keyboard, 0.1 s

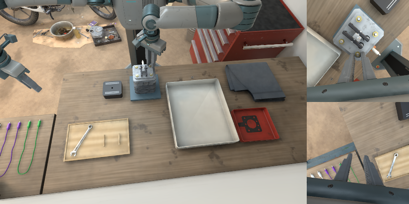R -513 586 355, 0 100 0, 91 0 -41, 33. L 1 630 530, 0 100 0, -81 0 58, 18. Base. Camera 813, 2 90 44, 100 -2 0

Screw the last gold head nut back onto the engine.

L> a1 w1 q6
